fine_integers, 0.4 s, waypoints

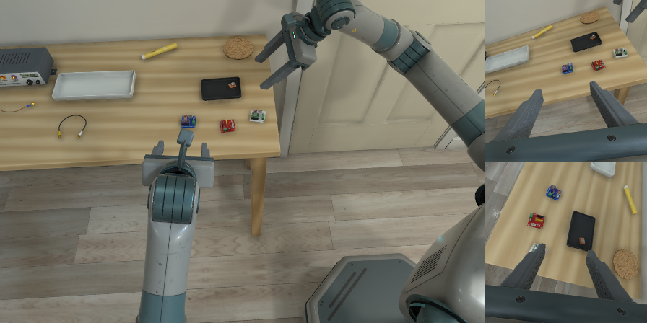R 718 -110 137, 48 32 -81, 76 -62 21, 73. L 680 214 175, 60 -50 -63, -72 -68 -15, 84. Camera 275 446 865, 35 -37 -86, -74 -67 -2
71803,-11013,13672,-26072,-13411,-9307,7307,67966,21357,17483,23995,-11328,12303,8400

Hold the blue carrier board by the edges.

76809,-2571,12036,-27510,-11384,-7622,5309,76398,14305,11242,22747,-10726,12328,6800
